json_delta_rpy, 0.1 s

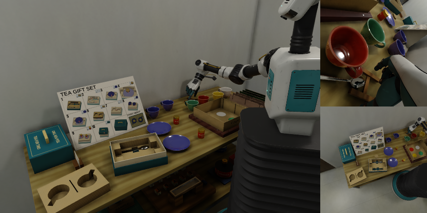R 447 -590 31, 23 -9 -97, 36 93 0, 57, tips 15 -3 124, 15 96 125, 6 43 74, -10 40 66, -22 39 59. Base. Camera 289 892 673, 23 -87 -43, -97 -25 -3

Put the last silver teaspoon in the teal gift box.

{"arm": {"position": {"x": 1.0, "y": 0.2, "z": -4.5}, "rotation": {"roll": 0.1, "pitch": -0.1, "yaw": 0.9}}}
